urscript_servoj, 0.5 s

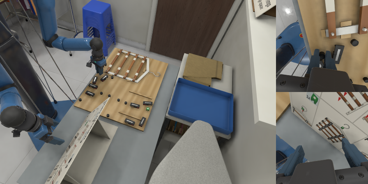R joints 30 -13 134 26 -111 -68, 365 -276 136, 33 29 -90, 75 -66 6, 94. L joints 1 -18 126 0 -108 69, 317 221 47, 0 0 -100, 94 -33 0, 15. Torso joints 670. Base. Camera 770 -510 920, -14 60 -78, 94 33 8
servoj([0.5294, -0.2212, 2.3448, 0.4595, -1.9358, -1.1857]) # right
rq_move(0) # right
servoj([0.0245, -0.3133, 2.1994, 0.0038, -1.8840, 1.2101]) # left
rq_move(214) # left
set_torso([0.670])
set_base([0.000, 0.000, 0.0000])

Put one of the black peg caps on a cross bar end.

servoj([0.5299, -0.2219, 2.3459, 0.4597, -1.9360, -1.1860]) # right
servoj([0.2992, -0.0637, 2.0422, -0.0030, -1.9733, 0.9338]) # left
rq_move(255) # left
set_base([0.000, 0.000, 0.0001])
